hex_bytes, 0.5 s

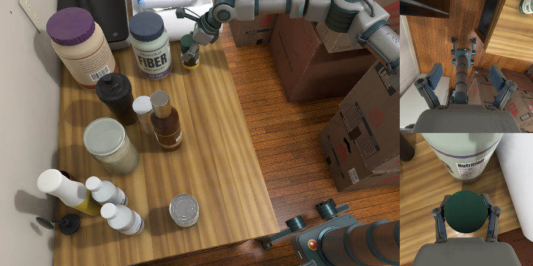R -54 712 668, -55 84 5, 10 1 99, 62. L 188 527 -62, 0 100 0, -36 0 93, 96. Base. Camera 1750, -1 90 44, 100 1 0

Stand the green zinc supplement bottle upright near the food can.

6E44FE7458F07F568173E800800800800800800000800800800
